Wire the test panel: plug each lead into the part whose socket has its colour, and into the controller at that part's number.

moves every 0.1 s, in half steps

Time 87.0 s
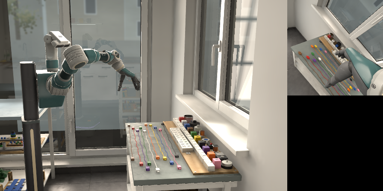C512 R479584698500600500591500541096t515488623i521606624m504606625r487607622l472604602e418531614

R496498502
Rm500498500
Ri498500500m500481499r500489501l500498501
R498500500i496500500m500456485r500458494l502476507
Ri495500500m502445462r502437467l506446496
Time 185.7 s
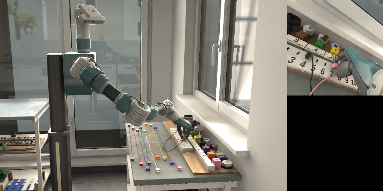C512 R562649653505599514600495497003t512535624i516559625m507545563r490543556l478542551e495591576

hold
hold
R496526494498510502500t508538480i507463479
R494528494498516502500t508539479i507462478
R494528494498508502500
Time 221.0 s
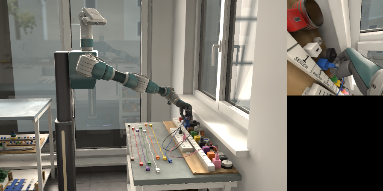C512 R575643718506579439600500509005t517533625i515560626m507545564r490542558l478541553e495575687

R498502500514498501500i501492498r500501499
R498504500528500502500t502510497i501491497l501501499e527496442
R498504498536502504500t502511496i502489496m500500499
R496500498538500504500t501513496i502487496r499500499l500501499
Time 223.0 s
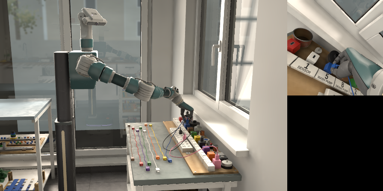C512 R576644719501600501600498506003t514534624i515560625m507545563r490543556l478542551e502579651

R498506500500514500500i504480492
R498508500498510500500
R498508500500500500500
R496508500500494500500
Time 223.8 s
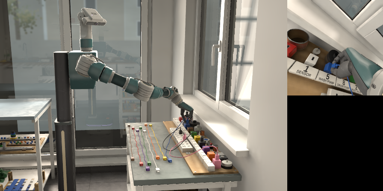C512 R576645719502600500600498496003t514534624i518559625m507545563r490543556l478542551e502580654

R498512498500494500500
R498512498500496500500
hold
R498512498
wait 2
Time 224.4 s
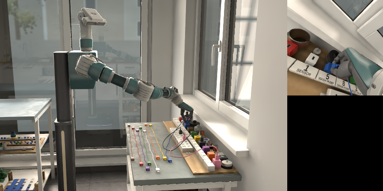C512 R576645719502600501600498499003t514534624i518559625m507545562r490543556l478542551e502580654

R496512498498504500500t503524491i502476490
R496512496498508500500t503525490i502475489
R496514496500504500500
R494516496t504525490
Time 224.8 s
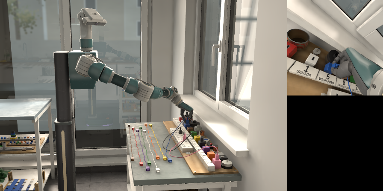C512 R576645719503600501600497496003t514534624i518560625m507545562r490543556l478542551e502580654

R494516494498504500500
R496518496498514500500
R498518498498518500500
R498518496498516502500
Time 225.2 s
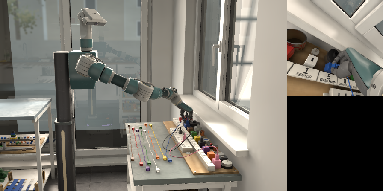C512 R576646719503600500599497488003t514534624i518559625m507545562r490543556l478542551e501581656

R500514496498506502500
R500516494498496500500
R498516494500490500500
R496516494500490502500
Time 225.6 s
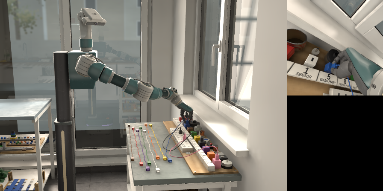C512 R576646719503600501600497491003t514534624i518559625m507545562r490543556l478542551e501581656

R496516494498494502500
hold
hold
R496522494
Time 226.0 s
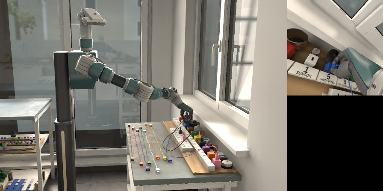C512 R576646719503600500600497493003t514534624i518559625m507545562r490543556l478542551e501581655

R496526494
R496526494
hold
R498512496
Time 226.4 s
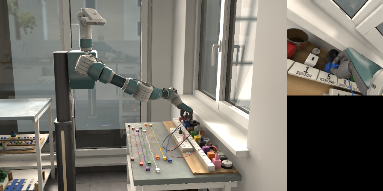C512 R576646719504600501600497493003t514534624i518559625m507545562r490543556l478542551e501581655

R500500500
R500496500e504490502
R498494500
R498492500
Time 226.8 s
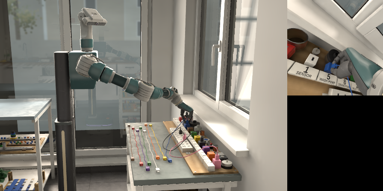C512 R576646719502600500600498492003t514533624i518559625m507545562r490543556l478542551e502580655

Rt503523492i502479491
R498494500t503520493i501481492l500500499
Rt503523492i500479491
Rt502527490i499475489
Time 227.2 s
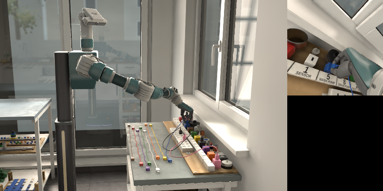C512 R576646719502600500600498492004t514533624i518559625m507545562r490544556l478542550e502580655

R498500500i503475489
R498504500t504526490
Rt503519493i502482492m500500503r500499502l501500501
Rt503506498i501496498m499499504r500498506l501499503
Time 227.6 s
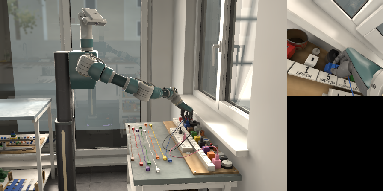C512 R576646719503600500600497493003t513533625i517559625m507545563r490543556l478542551e502580655

R498504498t502496500i499505500m499499509l501498506
Rt501495500i498507500m499501508
Ri498507501m500500505r500500502
Ri497508501m500500505r500500502l500500502
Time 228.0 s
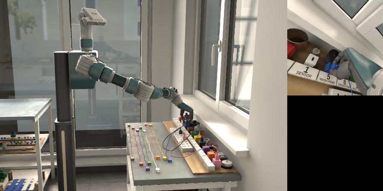C512 R576646719502600500600498493009t515528625i517561624m506544571r490542562l478540556e501580655

Ri497508501m500501506r500500502
R500500498i497509501m500501506r500500502l500500502
R498480494m500501505
R495458484i497509502m500500504r500499501
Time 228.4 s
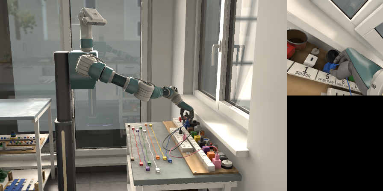C512 R576643718502600500600498492013t515528625i514568625m506544578r490541565l478540558e502580654

R486442465i499501501m500500502r500499501l501500501
R477438443i501497500m500500499
R468448424498498500500t500501500i501495499m500500497r500499501l501499501e497478408
R465462414494496500500e491478406
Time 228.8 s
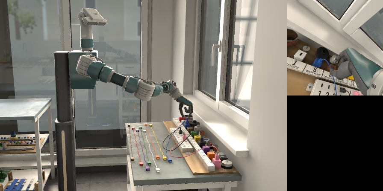C512 R571631705503600499600497493012t515528625i515566626m506544577r490540566l479539560e502576639

R465476408490496501500m500500498e483482409
R463484408490496501500m500499498e477486411
R463488406490494501500
R463490406490492499500
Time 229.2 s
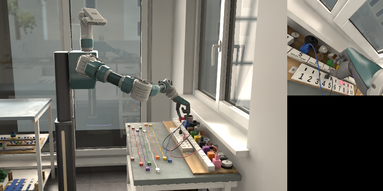C512 R565628687504600493600496497011t515529625i515565625m506544575r490540566l479539560e498572619

R463494406488492499500
R463496406488494501500
R465498406488494501500e456476426
R465498406488494499500
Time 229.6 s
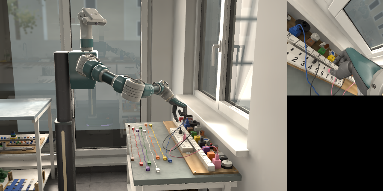C512 R557626663506598484600495503011t515529625i515565625m506543574r490540566l479539560e489569601

R463500406488492499500
R463502406488492501500
R463504406488494501500
R463506406488494499500
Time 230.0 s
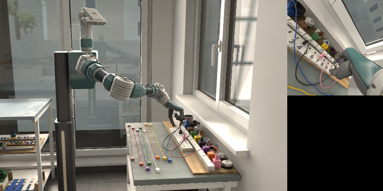C512 R549627642507597475599495509011t515529625i515565625m506543574r490540566l479539560e476564587

R463510408488494499500
R463512408488494499500
R465518408490494499500
R465524408490494499500
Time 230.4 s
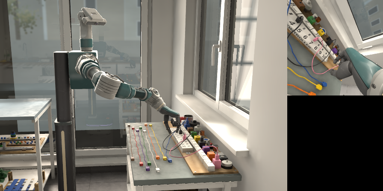C512 R542630621510594468599495514011t515529625i515565625m506543574r490540566l479539560e461560576

R465536412490494501500
R468546420492494500500
R476562437
R484572457e494504498
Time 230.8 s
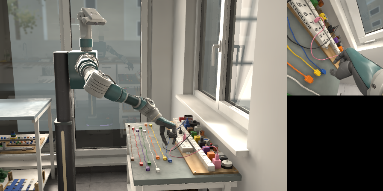C512 R536641604511593464598496518011t515529625i515565625m506543574r490540566l479539560e451557572

R491566478
R496550492
R496528498498500500500
R498508502
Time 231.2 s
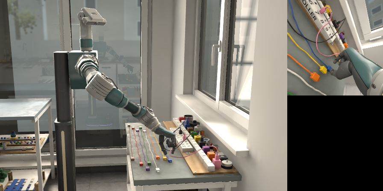C512 R535650602511592463598496518011t515529625i515565625m506543574r490540566l479539560e453560573

hold
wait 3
R498496500
hold
hold
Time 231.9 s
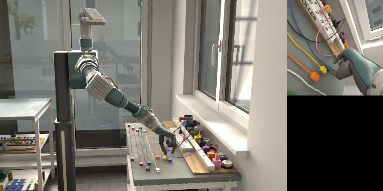C512 R535650602511592463598496518011t515529625i515565625m506543574r490540566l479539560e453560573

hold
R501504488
R503512474500502500500
R502524472
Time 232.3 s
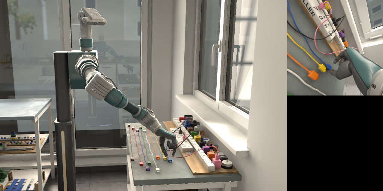C512 R536652598510592463598496517011t515529625i515565625m506543574r490540566l479539560e452560573

R501534480
R500534492
R498526500
R498512502500502498500
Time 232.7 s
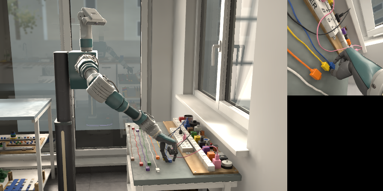C512 R536658597511592463598496517011t513529624i515565625m506543574r490540566l479539560e454562574

Rt501503500i500498500
R498504498500500500500t502505500i500496500
Rt502505500i500496500
Rt502506500i500495500
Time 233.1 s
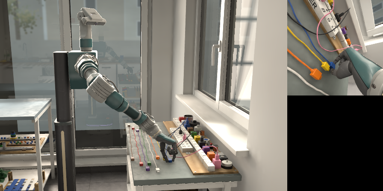C512 R536658596510592463598496517006t513531625i515562626m506543574r490540566l479539560e454563574

Rt502506500i501495500
Rt502503499i500497499
Rt503508497i501493497m500500498r500501498l500501498
Rt503512496i502488496m500500497r500500497l500500497
